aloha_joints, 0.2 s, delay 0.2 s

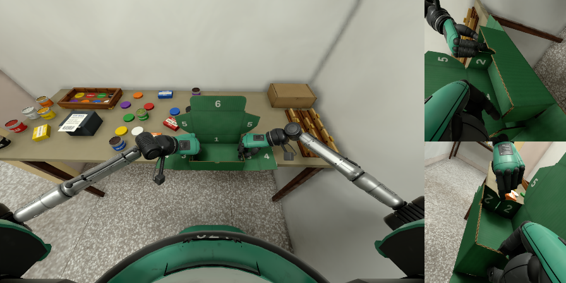R joints 27 47 -41 93 100 -59 -63, 423 -126 816, -7 28 -96, 23 94 26, 0, tips 13 41 122, 17 51 125, 7 45 62, -10 42 56, -22 42 51. L joints 24 49 -48 119 42 -44 -43, 440 86 847, 55 6 -83, -9 100 1, 12, tips 15 -27 124, 16 -64 125, 6 -44 66, -10 -42 58, -22 -41 53. Torso joints 297. Base. Head 0 49. Camera 106 0 1344, 60 0 -80, 0 -100 0
[0.421, 0.853, -0.843, 2.071, 0.740, -0.773, -0.743, 0.13, 0.015, -0.027, 0.124, 0.016, -0.064, 0.125, 0.006, -0.044, 0.066, -0.010, -0.042, 0.058, -0.022, -0.041, 0.053, 0.471, 0.814, -0.712, 1.618, 1.741, -1.022, -1.097, 0.00, 0.013, 0.041, 0.122, 0.017, 0.051, 0.125, 0.007, 0.045, 0.062, -0.010, 0.042, 0.056, -0.022, 0.042, 0.051, 0.297, 0.000, 0.000, 0.000, 0.000, 0.854]

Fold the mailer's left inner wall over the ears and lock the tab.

[0.372, 1.054, -0.752, 2.166, 1.031, -0.683, -0.755, 0.18, 0.015, -0.025, 0.124, 0.015, -0.069, 0.125, 0.006, -0.044, 0.074, -0.010, -0.041, 0.065, -0.022, -0.040, 0.059, 0.467, 0.800, -0.719, 1.591, 1.742, -1.024, -1.116, 0.00, 0.019, 0.066, 0.111, 0.023, 0.021, 0.109, 0.007, 0.045, 0.062, -0.010, 0.043, 0.056, -0.021, 0.041, 0.051, 0.296, 0.000, 0.000, 0.000, -0.003, 0.854]
